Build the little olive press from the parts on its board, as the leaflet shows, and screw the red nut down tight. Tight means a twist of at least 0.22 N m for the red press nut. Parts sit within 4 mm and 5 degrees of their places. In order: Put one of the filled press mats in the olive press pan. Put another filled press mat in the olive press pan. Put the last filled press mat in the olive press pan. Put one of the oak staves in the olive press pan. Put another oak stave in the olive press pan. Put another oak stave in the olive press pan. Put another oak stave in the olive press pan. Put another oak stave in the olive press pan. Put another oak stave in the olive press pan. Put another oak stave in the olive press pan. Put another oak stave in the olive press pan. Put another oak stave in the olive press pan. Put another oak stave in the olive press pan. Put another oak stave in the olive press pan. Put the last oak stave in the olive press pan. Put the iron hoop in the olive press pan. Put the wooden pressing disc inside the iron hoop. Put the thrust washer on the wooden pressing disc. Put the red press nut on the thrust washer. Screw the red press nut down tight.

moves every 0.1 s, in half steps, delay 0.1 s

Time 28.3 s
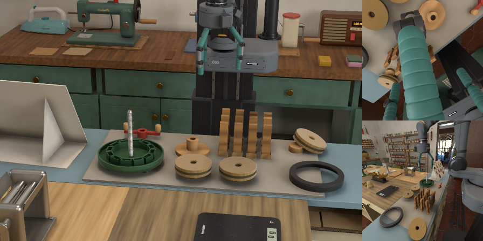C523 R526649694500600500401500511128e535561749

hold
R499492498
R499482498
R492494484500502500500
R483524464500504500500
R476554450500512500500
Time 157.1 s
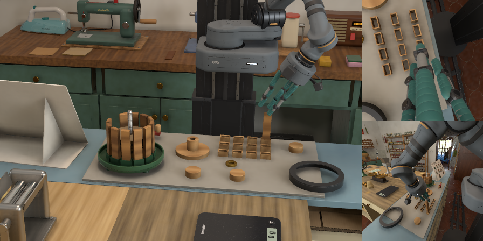C523 R572687714451585519468463587032e595587743

R502512499499498498500e500494496
R502522499499496498477
R497524499
R494520501
R495510503
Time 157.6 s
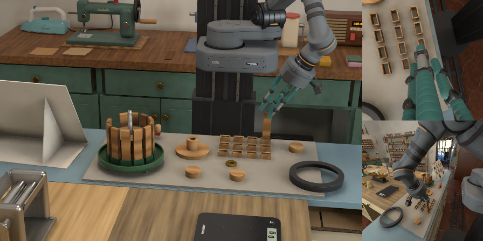C523 R572691713452586517466463586025e595588741

hold
hold
hold
hold
R498498501
R499486498
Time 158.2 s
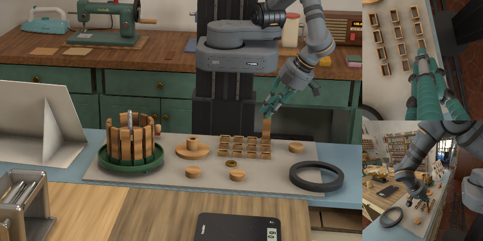C523 R571692714452586517466463587015e595588741

R495468496
R480452492
R460444492500498500500
R431450494499496498500
R408460497498492496500
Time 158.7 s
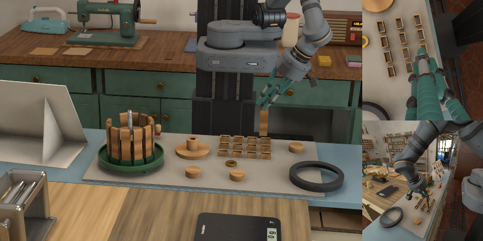C523 R567683712452586516465464586015e591582744

R396472496500484496500
R396482496499478494500
R396486496497474495500
R396488496496472493500
R394490497496470493500
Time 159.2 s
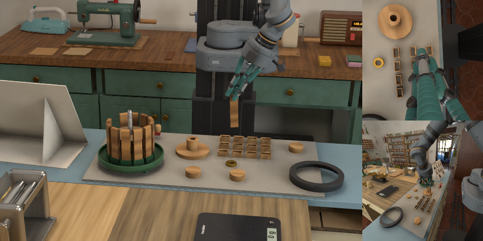C523 R540676711455589507449468580015e576573751

R394492497495470496500
R394492497494470497500
R394492497495470498500e451494515
R393492495495470498500e448500509
R396494496495470498500e445498499
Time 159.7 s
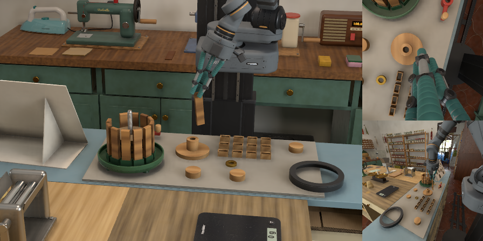C523 R511674710461591491426474563015e561569756

R401494496494470501500
R403494497494472501500
R403492497495472503500e444516500
R401494496493470504500
R401496496491470505500
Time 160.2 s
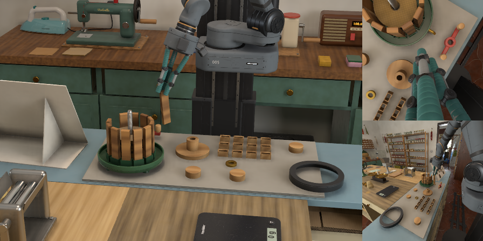C523 R484672709466591477412478542015e545570755

R398496491492470506500e426528494
R398498482492472506500e421528483
R399502472493478504500e420540481
R413508456496486505500
R434514435496492505500
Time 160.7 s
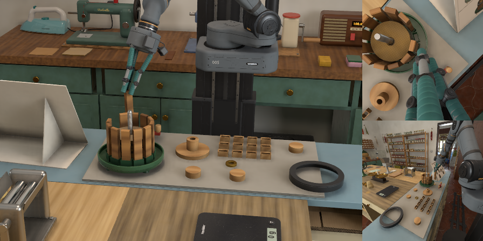C523 R458672706470588464405477522015e525579752

R468524426
R498530433498498501500
R512528455
R512524480
R508516494
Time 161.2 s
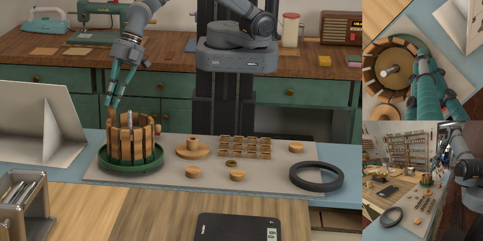C523 R446678690471587461405476518015e515588742

hold
hold
hold
hold
hold
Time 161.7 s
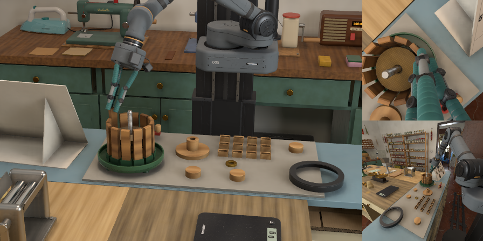C523 R447680689471587460405476517015e515589742

hold
R503502501501500502500
R505504502499500503500
R504506500
R500510500
R500512500
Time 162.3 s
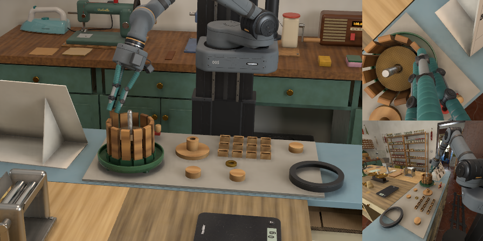C523 R448681689470586460405475517015e516589742

R500512500
R500510500
R500510500
R500512500
R500512500
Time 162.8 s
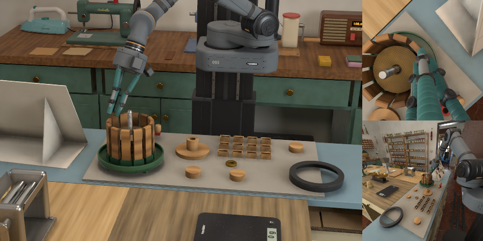C523 R448684689470586460405475517015e515591742

R500510500
R501510502
R501510502
R500506500
hold
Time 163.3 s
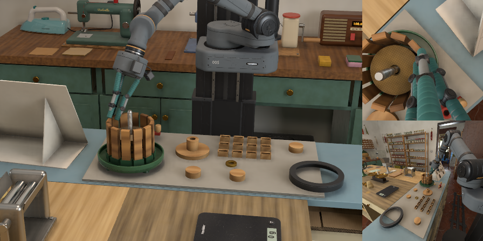C523 R448687689469586459405475518015e515593742

hold
R500502500502500499515
R500500500500500500512
hold
R500496500
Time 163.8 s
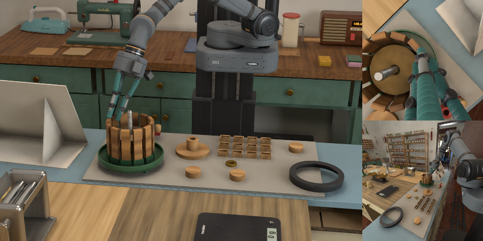C523 R448687689470586460405475517022e514593742

R500482500
R503468501
R520458503
R542456507502500499500
R574464508504500498500
